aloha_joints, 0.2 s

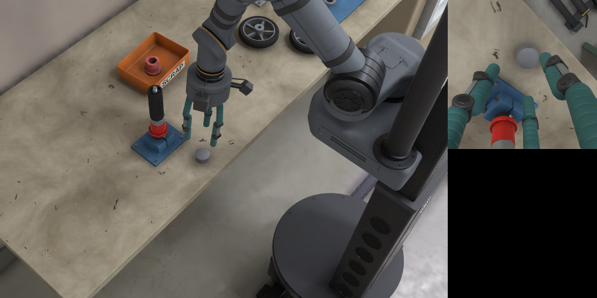R joints -85 66 37 126 18 20 -93, 355 291 868, -1 11 -99, -100 7 2, 60. Torso joints 787. Base. Camera -220 959 2064, 35 -46 -82, -76 -65 4
[-1.483, 1.145, 0.638, 2.202, 0.308, 0.343, -1.629, 0.47, 0.787, 0.000, 0.000, 0.000]

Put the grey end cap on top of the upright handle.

[-1.486, 1.026, 0.702, 2.186, 0.039, 0.278, -1.318, 0.47, 0.785, 0.000, 0.000, 0.000]
